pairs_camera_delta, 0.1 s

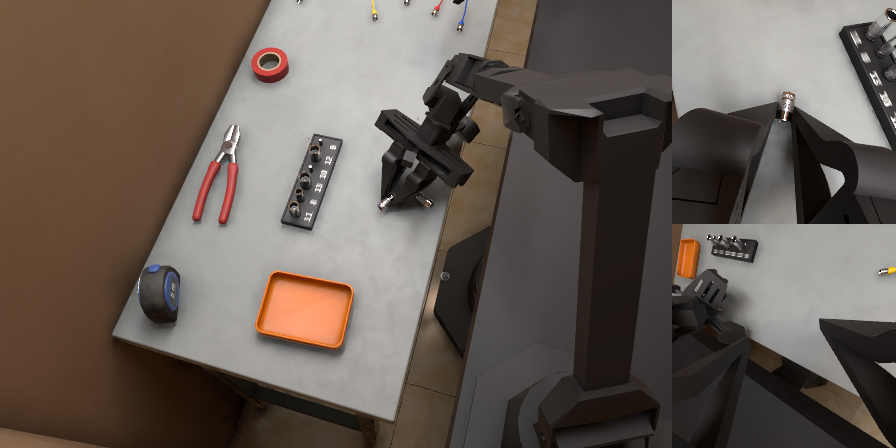R 169 -346 816, -35 74 58, -28 -67 69, 66. L 82 -39 821, -42 74 52, -67 -64 37, 14. Camera 735, -8 -44 -89

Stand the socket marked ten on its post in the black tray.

R: position x=+0 y=+0 z=+0 rotation rx=-0.1 ry=+0.1 rz=+0.1 | L: position x=-1 y=+0 z=-2 rotation rx=+0.3 ry=-0.4 rz=-0.4 grip=-4
